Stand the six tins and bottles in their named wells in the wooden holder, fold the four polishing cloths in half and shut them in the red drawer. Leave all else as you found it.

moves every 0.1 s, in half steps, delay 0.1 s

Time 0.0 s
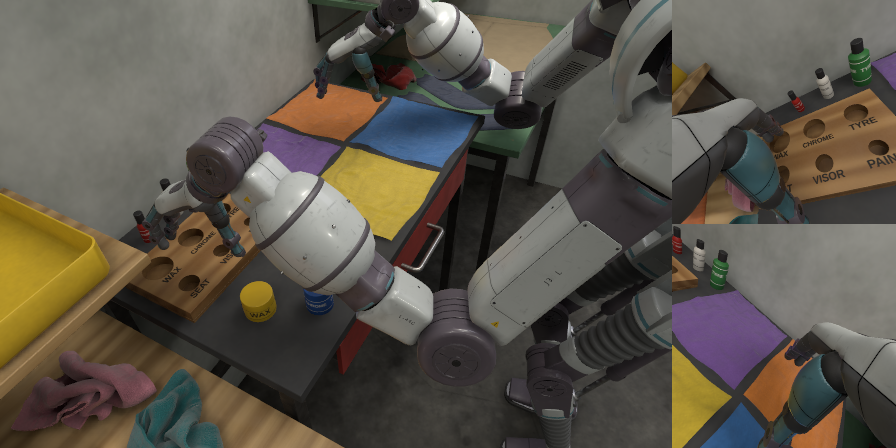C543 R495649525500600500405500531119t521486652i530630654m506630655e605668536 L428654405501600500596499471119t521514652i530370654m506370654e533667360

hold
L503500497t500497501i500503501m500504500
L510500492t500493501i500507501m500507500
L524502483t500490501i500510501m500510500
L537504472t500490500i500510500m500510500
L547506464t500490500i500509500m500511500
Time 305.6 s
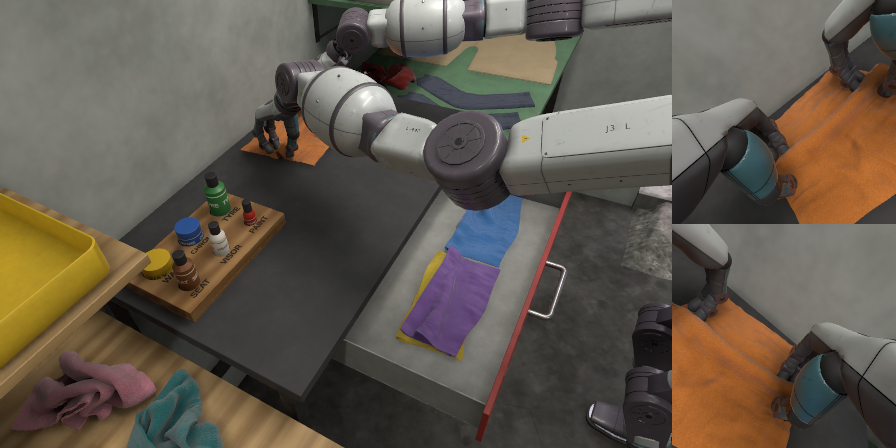C543 R472673551499600501406499533026t522535652i530577654m506586654e607605517 L453675506500600500579500438031t522467653i530417654m506413655e540611397

Rt501510498i500492498m500492499 Lt502480494i500513496m500511497
R503512501 Lt501485496m500511498
Rt500504499m500493499 Lt500494498i500504499
Rt499498501i500501501 Lt499502501i500500501m500504500
Rt499495502i500502502m500496500 L501510497t499505502i500499501
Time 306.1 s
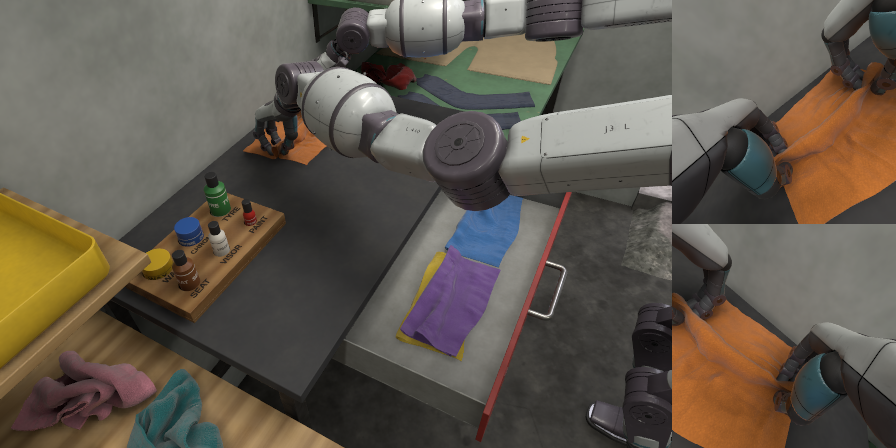C543 R471673551499600501405499533011t522544651i530570652m506581654e607606517 L452676506500600500579500438004t523450649i530429651m506422653e540611397

R504512501t499494502i500503501m500496500 Lt499507503i500498502m500502501
Lt499507503i500497502
R504514501i500501501 Lt500506502
Rt500497501i500501501
Rm500496500 Lt500504501i500498501
Rt500497501 Lt500505501i500497501
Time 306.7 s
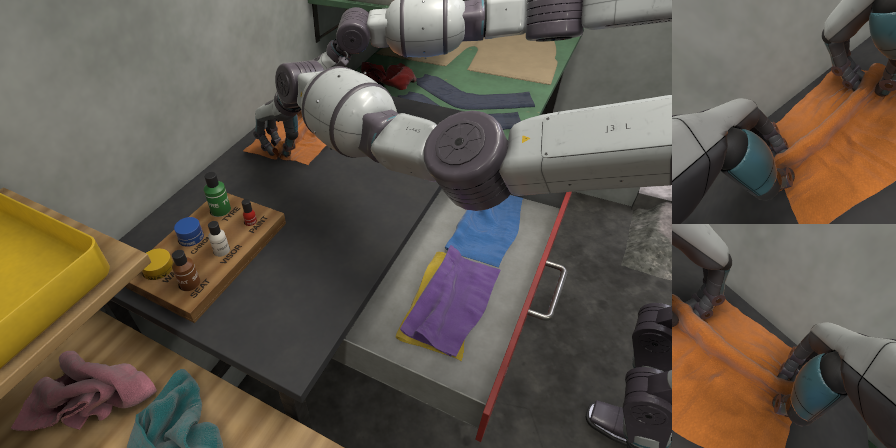C543 R472673551499600501406498533017t522539652i530573654m506580655e607606517 L453675506499600500579500438013t522457652i529427654m506421654e540611397

hold
Rt500499500i500499500m500496499 Lt500503501i500498500m500503500
R503514501t501506499i500495499m500494499 Lt500495499i500503499m500505499
Rt501514496i500490497m500491498 L499512498t501487496i500508497m500508498
R503512501t502520494i500487495m500489497 L499510498t502482494i500511496m500509497
Ri500489496m501490497
Rt501513496m501492498 Lm500506499
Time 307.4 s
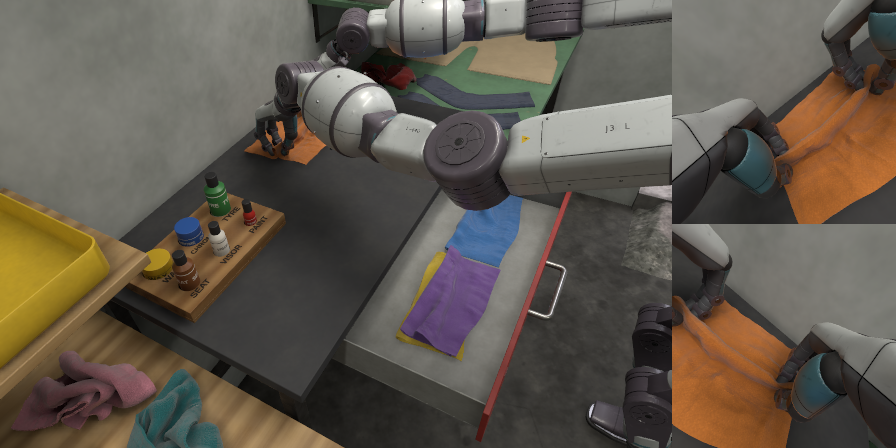C543 R471674551499600501405499533002t522548650i530567653m506574653e607606517 L452676506500600499579500438001t522450650i530431652m506427652e540611397

R504508501t501513495i499490496 Li500508498
Rt501514495i499488496m500496499 Lt501489497m500503500
R503510501 L500508500t501488496i499510497m500503499
Rt501514495i500487496m500496499 Lt501487496i499511497m500504499
R503512501t501515495i499486495m500496499
Rt502516495m500496499 Lt502486495i500512496m501504499
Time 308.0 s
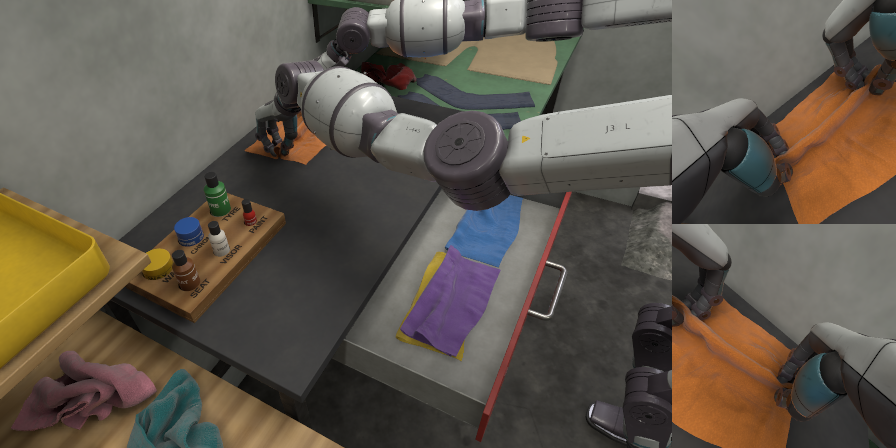C543 R472673551499600500406499533000t522548651i530567654m506568652e607606517 L453675506500600500579500438000t522450651i529431653m506432652e540611397

Rm500495498 Lt502485495i500512496m501505499
Rt502517494i500485494
Rm500495498 Li499513495
Lt501484494m500505498
Li500514495
